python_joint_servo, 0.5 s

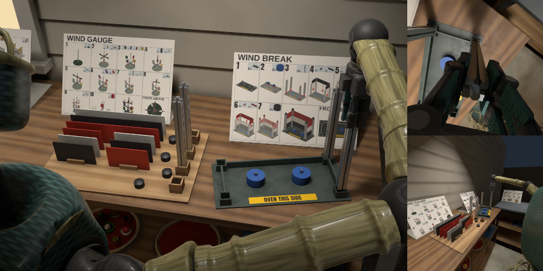R joints 120 58 73 85 104 100 -94, 781 -465 285, 0 0 -100, -86 -50 0, 23. Torso joints 517. Base. Camera -322 -611 1040, 70 38 -61, 45 -89 -3
arm.servo_j([2.089, 1.007, 1.275, 1.490, 1.824, 1.740, -1.636])
arm.gripper.move(0.023)
torso.move(0.517)
base.move(0.000, 0.000, 0.000)

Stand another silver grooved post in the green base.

arm.servo_j([2.079, 1.012, 1.269, 1.498, 1.819, 1.723, -1.635])
arm.gripper.move(0.000)
